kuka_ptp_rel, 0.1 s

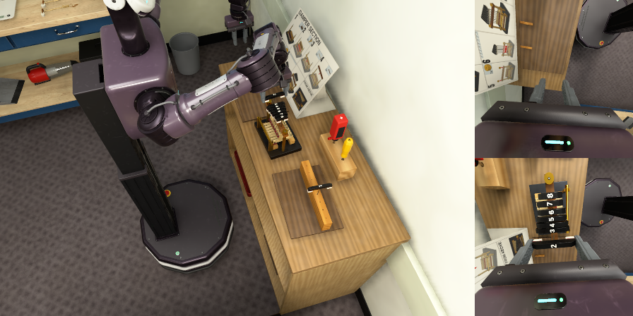R joints 114 3 -118 85 -65 26 78, 495 16 228, 0 -1 -100, -100 -6 0, 82. L joints 130 61 -130 109 -81 16 -134, 447 334 260, 0 0 -100, -100 -6 0, 33. Torso joints 841. Base. Camera 149 -869 1229, 11 54 -83, 96 -26 -4

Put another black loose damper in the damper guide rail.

R: PTP_REL {A1 -0.29, A2 -0.02, A3 -0.10, A4 -0.04, A5 0.14, A6 -0.26, A7 0.01}
R: GRIP(76.3)
